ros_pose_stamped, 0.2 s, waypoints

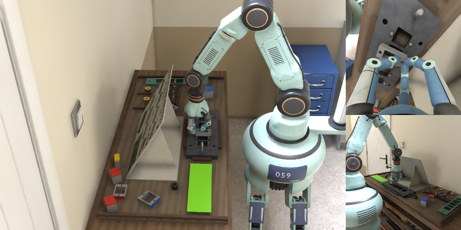R -51 -359 74, 0 -1 -100, 1 -100 1, 5, tips 0 -15 145, 6 7 142, -5 7 142. Base. Camera 1439 -302 1165, -82 -8 -56, -8 100 -3
pose: {position: {x: -0.0514, y: -0.3585, z: 0.0739}, orientation: {x: 1.000, y: 0.003, z: 0.001, w: 0.003}}
gripper: {position: 0.0053}
thumb: {thumb_x: 0.0000, thumb_y: -0.0149, thumb_z: 0.1448}
index: {index_x: 0.0055, index_y: 0.0067, index_z: 0.1421}
middle: {middle_x: -0.0047, middle_y: 0.0070, middle_z: 0.1416}
base: {forward: 0.0000, left: 0.0000, turn_left: 0.000}

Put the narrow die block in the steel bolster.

pose: {position: {x: -0.0526, y: -0.3611, z: 0.0689}, orientation: {x: 1.000, y: -0.015, z: 0.006, w: -0.009}}
gripper: {position: 0.0212}
thumb: {thumb_x: 0.0000, thumb_y: 0.0115, thumb_z: 0.1272}
index: {index_x: -0.0193, index_y: -0.0114, index_z: 0.1190}
middle: {middle_x: 0.0192, middle_y: -0.0111, middle_z: 0.1187}
base: {forward: -0.0001, left: 0.0002, turn_left: 0.000}
